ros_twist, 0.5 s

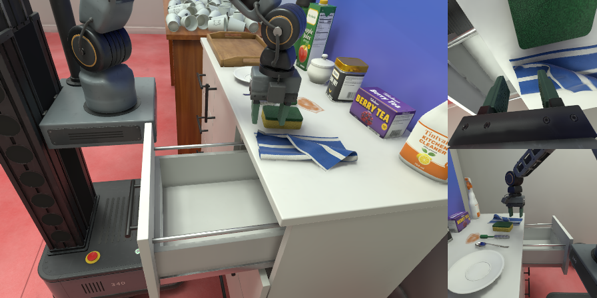R 437 -266 861, 1 0 -100, 98 -21 1, 49. Camera 219 -758 1158, 19 78 -60, 98 -19 7

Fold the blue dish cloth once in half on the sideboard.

twist: {linear: {x: 0.038, y: -0.075, z: -0.056}, angular: {x: -0.01, y: 0.01, z: 0.07}}
gripper: {position: 0.000}
